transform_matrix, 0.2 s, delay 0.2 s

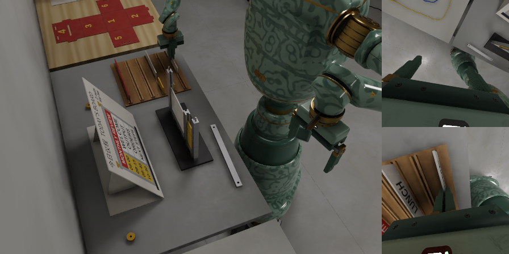R 240 -484 38, 0 0 -100, -98 21 0, 3. L 380 420 440, 0 0 -100, 0 -100 0, 110. Base. Camera 903 705 1155, -35 -54 -77, -84 55 0
right matrix: -0.212 -0.977 0.000 0.240 -0.977 0.212 0.003 -0.484 -0.003 0.000 -1.000 0.038; gripper: 0.003
left matrix: 1.000 0.001 0.005 0.380 0.001 -1.000 0.004 0.420 0.005 -0.004 -1.000 0.440; gripper: 0.110
base: 0.000 0.000 0.000

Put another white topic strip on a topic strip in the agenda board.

right matrix: -0.212 -0.977 0.001 0.247 -0.977 0.212 0.003 -0.481 -0.003 0.000 -1.000 0.097; gripper: 0.000
left matrix: 1.000 0.001 0.004 0.380 0.001 -1.000 0.004 0.420 0.004 -0.004 -1.000 0.440
